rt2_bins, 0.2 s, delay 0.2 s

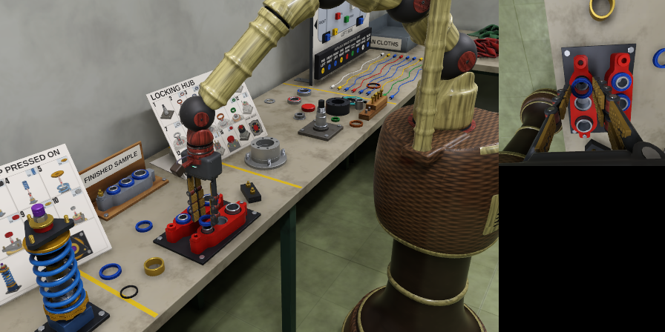R 273 672 94, 0 2 -100, 97 25 0, 40. Base. Camera -621 1229 799, 69 -54 -48, -64 -77 -5

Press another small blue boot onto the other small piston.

0 128 128 121 128 128 128 189 128 128 128
